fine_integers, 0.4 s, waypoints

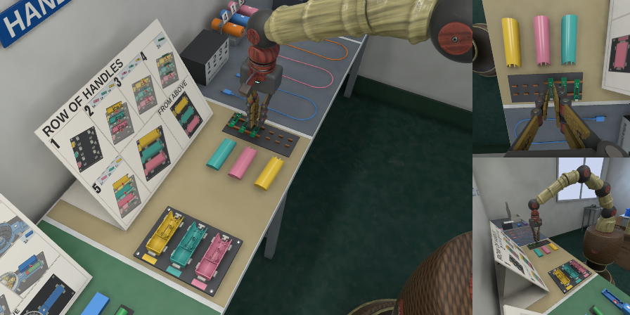R 628 -362 56, 0 0 -100, 97 -25 0, 10. Camera 536 403 864, 11 -61 -79, -98 -21 2
62790,-36205,5581,-24808,-19272,-42,1010

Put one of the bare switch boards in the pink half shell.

62803,-35958,5579,-24806,-19271,-50,1011
